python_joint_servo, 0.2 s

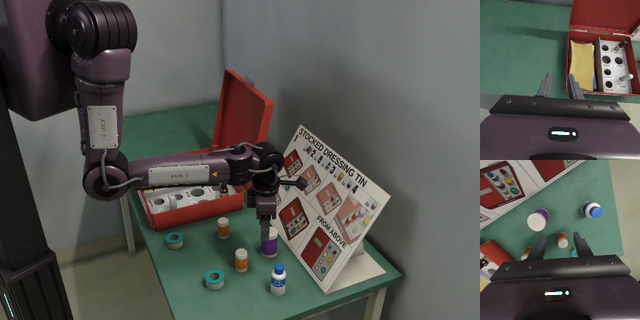R joints -9 -6 34 100 -8 -90 22, 343 -399 135, 0 0 -100, -75 -66 0, 54. L joints -42 41 10 123 -29 -22 37, 392 258 237, 64 -31 -71, -44 -90 0, 30. Torso joints 945. Base. Camera -375 -934 868, 65 56 -51, 65 -76 0
right.servo_j([-0.156, -0.110, 0.599, 1.754, -0.148, -1.562, 0.391])
right.gripper.move(0.054)
left.servo_j([-0.734, 0.724, 0.166, 2.145, -0.504, -0.376, 0.650])
left.gripper.move(0.030)
torso.move(0.945)
base.move(0.000, 0.000, 0.000)

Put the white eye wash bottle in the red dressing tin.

right.servo_j([-0.133, -0.101, 0.693, 1.729, -0.154, -1.563, 0.350])
